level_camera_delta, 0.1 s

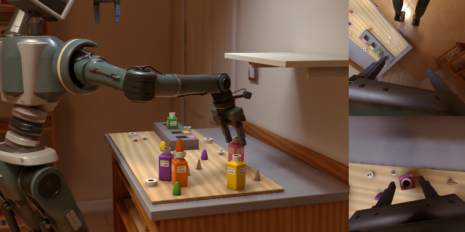R 203 360 1515, 30 94 18, 54 -2 -84, 62. L -279 -39 1988, 0 100 0, -77 0 64, 110. Base. Camera 1320, 0 18 98, 100 0 0

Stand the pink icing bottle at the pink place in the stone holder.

R500522500500500500500 L500500500 B500500500
